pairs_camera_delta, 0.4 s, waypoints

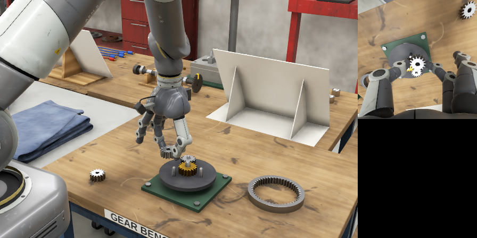R -25 75 1115, -1 91 42, -62 -34 71, 33, tips 0 -29 175, 30 96 176, 0 27 178, -30 95 176. Base. Camera 1500, 1 -91 -42

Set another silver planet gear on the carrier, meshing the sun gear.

position x=+16 y=+17 z=-11 rotation rx=-0.5 ry=+0.0 rz=-0.1 grip=-15 thumb thumb_x=+0 thumb_y=+25 thumb_z=-10 index index_x=+0 index_y=+0 index_z=+0 middle middle_x=+0 middle_y=-39 middle_z=-18 ring ring_x=+0 ring_y=+0 ring_z=+0 | base forward=+0 left=+0 turn_left=+0.0
